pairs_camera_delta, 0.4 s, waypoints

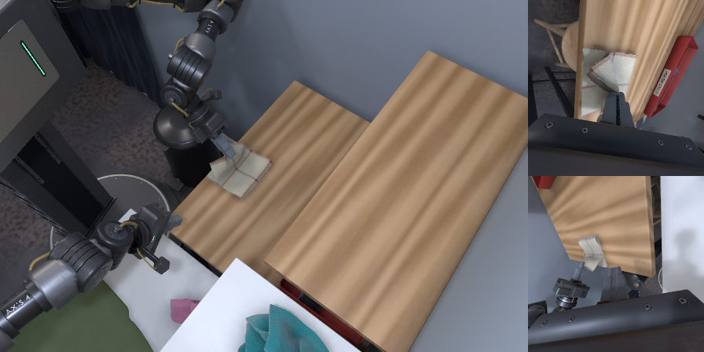R -206 104 1007, 43 -13 89, -43 84 33, 0. L -92 -60 1146, 54 70 46, 58 8 -81, 3. Base. Camera 1842, -3 -47 -88

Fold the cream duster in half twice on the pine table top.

R: position x=+0 y=+0 z=+0 | L: position x=+31 y=+5 z=-40 rotation rx=+2.3 ry=-2.3 rz=+1.0 grip=+1
